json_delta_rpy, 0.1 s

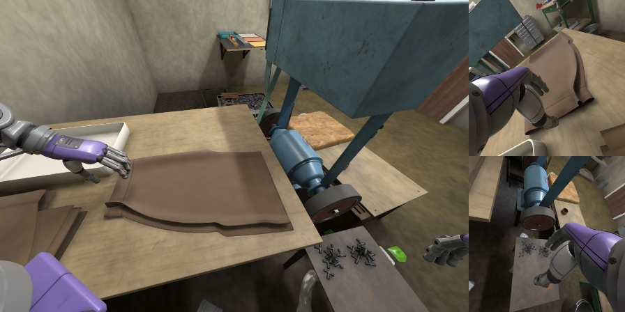R 373 -285 75, -26 -4 -97, 96 14 -26, 69, tips 15 4 124, 21 89 125, 4 89 126, -12 90 122. L 270 457 63, 6 -7 -100, -61 79 -9, 60, tips 15 -10 124, 21 -85 126, 4 -85 125, -13 -86 122. Base. Head 26 46. Camera 185 35 411, 63 30 -72, 43 -90 0

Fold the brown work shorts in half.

{"left": {"position": {"x": -0.5, "y": 0.9, "z": -9.0}}}
